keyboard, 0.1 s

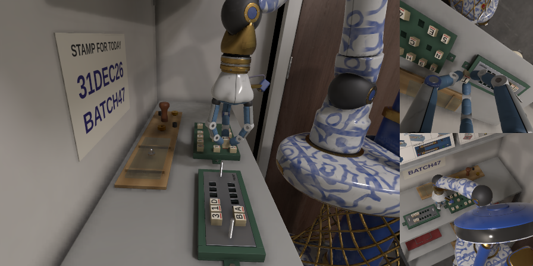R 72 211 460, -1 100 0, 1 0 -100, 17, tips 0 -16 147, 14 9 146, -14 8 147. Base. Camera 307, 2 40 91, 100 -5 0

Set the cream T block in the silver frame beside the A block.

> d1 s23 x15
